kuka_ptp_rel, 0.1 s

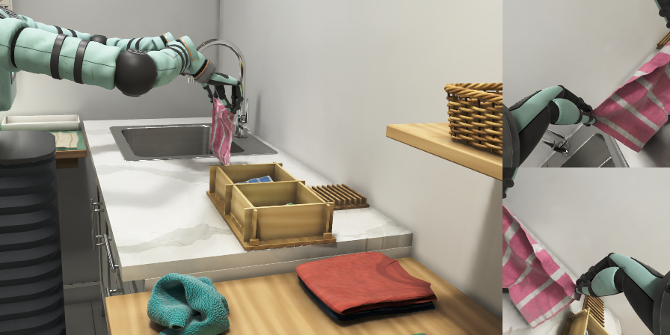R joints 72 37 -61 89 55 -86 94, 615 -77 201, 26 0 -96, 96 0 26, 0, tips 14 34 106, 19 44 106, 4 40 106. L joints 69 43 -59 92 56 -83 89, 615 119 199, 26 0 -97, -97 1 -26, 0, tips 14 -37 105, 19 -46 106, 4 -39 104. Torso joints 361. Base. Camera 167 -1450 443, 33 90 -27, 94 -34 3

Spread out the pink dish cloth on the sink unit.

R: PTP_REL {A1 -1.36, A2 0.40, A3 -0.30, A4 2.28, A5 -0.92, A6 -1.05, A7 1.73}
L: PTP_REL {A1 -1.39, A2 0.37, A3 -0.26, A4 2.14, A5 -1.10, A6 -0.79, A7 1.65}
L: GRIP(0.2)
